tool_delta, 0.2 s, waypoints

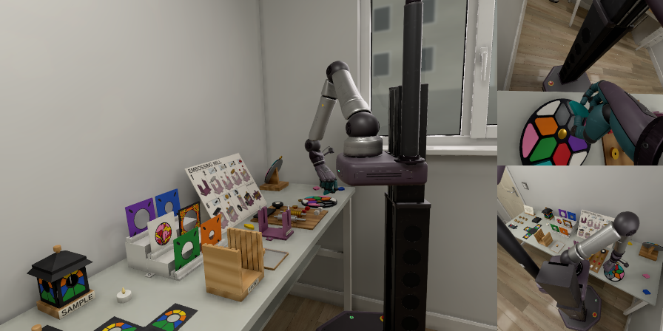R 356 417 1474, -5 97 24, 49 23 -84, 14, tips 17 27 107, 17 66 108, 6 45 62, -10 43 56, -22 42 51. Base. Camera 485, -1 18 98, 100 6 0

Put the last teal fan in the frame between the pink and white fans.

R493521531480493501486t500505497i501493497m500500500r500499501l501500500
